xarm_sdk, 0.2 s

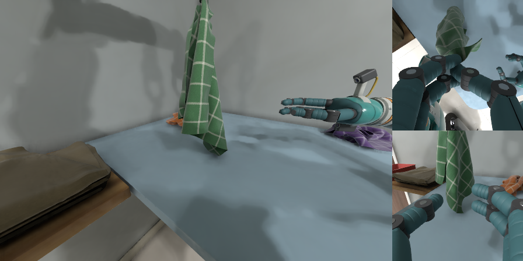R 529 -153 105, 0 100 -1, 100 0 -1, 35, tips 0 -27 145, 12 25 147, -12 25 147. L 522 54 330, -1 -1 -100, 50 -86 1, 0, tips 0 0 141, 12 -4 146, -12 4 142. Base. Head 10 22. Camera 193 16 174, 91 16 -38, 17 -98 0
right.set_servo_cartesian([528.6, -153.4, 105.3, -147.6, -89.4, 57.4])
right.set_gripper_position(234)
right.move_thumb(0.0, -26.7, 145.1)
right.move_index(11.5, 25.2, 146.6)
right.move_middle(-11.5, 25.2, 146.6)
left.set_servo_cartesian([521.5, 53.6, 330.1, 179.6, 0.6, 30.3])
left.set_gripper_position(0)
left.move_thumb(0.0, -0.5, 141.4)
left.move_index(11.5, -3.8, 146.2)
left.move_middle(-11.5, 3.7, 141.8)
base.move(0.0, 0.0, 0.0)
head.move(10.0, 22.0)

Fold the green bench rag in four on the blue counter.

right.set_servo_cartesian([528.6, -153.4, 105.2, -156.7, -89.3, 66.5])
right.set_gripper_position(238)
right.move_thumb(0.0, -27.0, 145.2)
right.move_index(11.5, 25.7, 146.5)
right.move_middle(-11.5, 25.7, 146.4)
left.set_servo_cartesian([520.5, 53.5, 331.1, 179.6, 0.6, 21.8])
left.move_thumb(0.0, -19.2, 128.7)
left.move_index(11.5, 17.2, 134.6)
left.move_middle(-11.5, 14.8, 134.7)
